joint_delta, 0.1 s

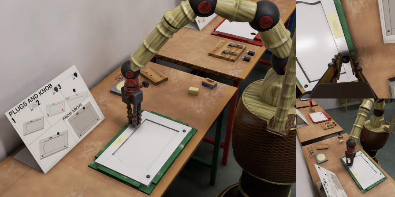R joints -29 34 33 76 -1 37 -48, 585 305 60, 0 -1 -100, 98 -22 0, 27. Torso joints 235. Base. Camera -229 1390 1189, 45 -67 -60, -83 -55 -1

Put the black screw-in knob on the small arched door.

R501501502499504500776491
